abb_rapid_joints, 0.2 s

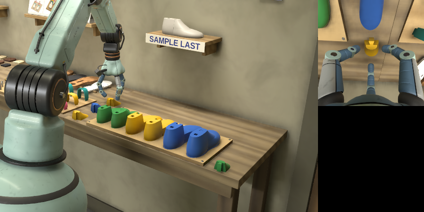R joints -24 36 83 -7 50 -34, 510 234 45, 4 -1 -100, 46 89 1, 59, tips 0 -37 147, 32 19 146, -32 18 146. Torso joints 205. Base. Camera -596 -747 552, 77 53 -35, 57 -82 3
MoveAbsJ [-24.4,36.2,83.2,-7.2,49.6,-34.2], vmax, fine, tool0;
g_MoveTo 58.6;
Set_thumb [0.0,-37.5,146.5];
Set_index [32.3,19.0,146.5];
Set_middle [-32.1,18.3,146.4];
Set_torso [205.0];
Set_base [0.0,0.0,0.0];

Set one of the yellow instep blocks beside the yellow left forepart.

MoveAbsJ [-24.3,37.6,83.8,-7.4,47.5,-33.9], vmax, fine, tool0;
Set_thumb [0.0,-37.6,146.5];
Set_index [32.3,19.2,146.4];
Set_middle [-32.1,18.4,146.4];
Set_base [0.2,0.0,0.0];
